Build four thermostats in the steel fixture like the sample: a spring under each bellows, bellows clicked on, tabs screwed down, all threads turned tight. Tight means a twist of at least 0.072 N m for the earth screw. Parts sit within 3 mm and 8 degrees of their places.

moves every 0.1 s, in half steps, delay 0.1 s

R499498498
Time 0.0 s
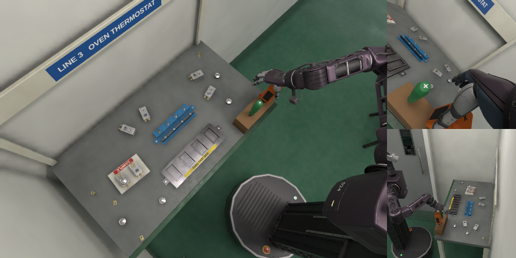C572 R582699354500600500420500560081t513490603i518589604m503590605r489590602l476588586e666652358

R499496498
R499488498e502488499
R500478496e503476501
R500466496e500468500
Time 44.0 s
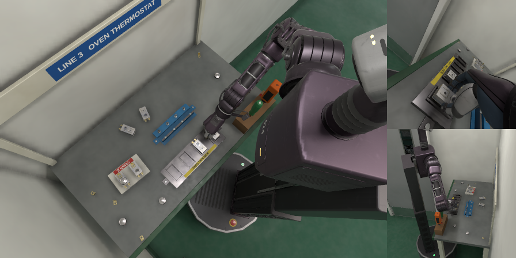C572 R536739324500600499431500427025t513520604i519557605m505557605r491535547l482535543e587655379

R499516498
R499512498
R499508498
R499504498
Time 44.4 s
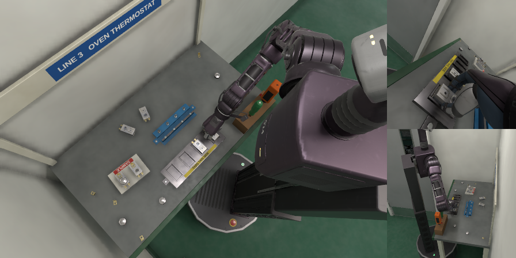C572 R536742324501600500432500427025t513520604i520557605m506557605r491536547l482535543e586656378

hold
hold
Rt501511497i500494498m499494498
Rt499500500i500499500m500499500
Rt500498500i500502500m500502500
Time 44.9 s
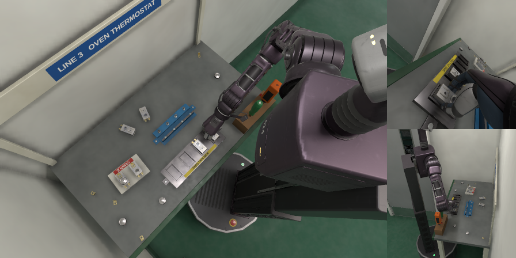C572 R536742324501600500432500427025t513520604i520557605m506557605r491536547l482535543e586656378

Rt500496500i500504500m500505500
Rt500491500i500511500m500512500r500500501l500500501
Rt500490500i500511500m500514500r500497503l500498504
Rt500493500i500508500m500512500r500498505l500499503
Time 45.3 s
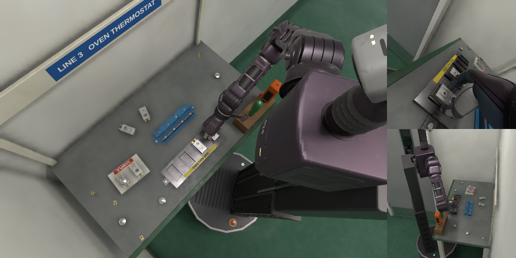C572 R536742324501600500432500427035t512515604i520562605m506562605r491536547l482535543e586656378

Rt500498500i500503500m500503500r500499503l501498503
Rr500500502l501499504
Rm500497500r500500502
Rl500500502
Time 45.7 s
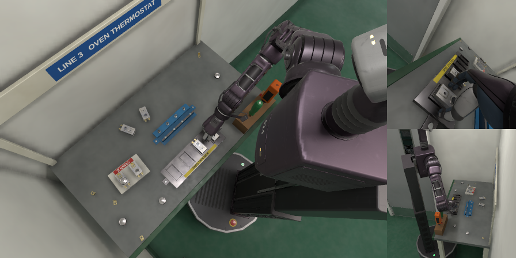C572 R536742324501600500432500427050t512508605i520570605m506572605r492534551l482533546e586656378

Rr500500502l500500501
R499488498r500500502l500500501
R499466498
R499440498r500500502
